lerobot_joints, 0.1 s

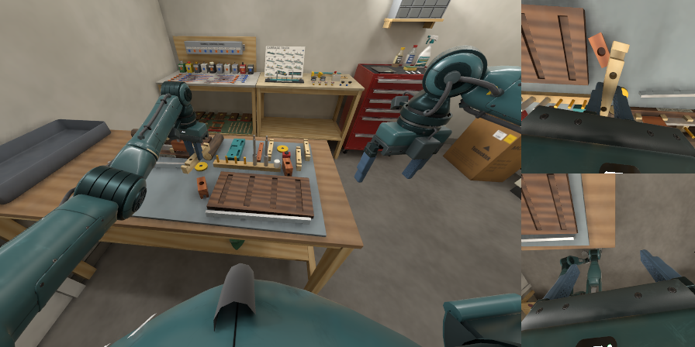R joints 102 72 -85 117 -79 103 -134, 376 -322 240, 0 0 -100, 0 -100 0, 110. L joints 71 3 -26 42 27 -109 173, 629 170 144, 0 -1 -100, 38 93 -1, 20. Torso joints 437. Base. Camera 111 -8 512, 74 -7 -67, -10 -100 0
{"right_j1.pos": 101.8, "right_j2.pos": 72.4, "right_j3.pos": -84.9, "right_j4.pos": 116.9, "right_j5.pos": -79.2, "right_j6.pos": 102.8, "right_j7.pos": -134.1, "right_grip.pos": 100, "left_j1.pos": 71.2, "left_j2.pos": 3.3, "left_j3.pos": -25.9, "left_j4.pos": 42.2, "left_j5.pos": 27.4, "left_j6.pos": -109.1, "left_j7.pos": 173.2, "left_grip.pos": 18, "t1.pos": 437.4, "forward.pos": 0.0, "left.pos": 0.0, "turn_left.pos": 0.0}

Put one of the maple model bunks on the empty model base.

{"right_j1.pos": 101.8, "right_j2.pos": 72.4, "right_j3.pos": -84.9, "right_j4.pos": 116.8, "right_j5.pos": -79.2, "right_j6.pos": 102.8, "right_j7.pos": -134.2, "right_grip.pos": 100, "left_j1.pos": 71.4, "left_j2.pos": 3.2, "left_j3.pos": -25.9, "left_j4.pos": 42.0, "left_j5.pos": 27.4, "left_j6.pos": -109.1, "left_j7.pos": 173.2, "left_grip.pos": 9, "t1.pos": 437.4, "forward.pos": 48.5, "left.pos": 11.8, "turn_left.pos": -5.9}
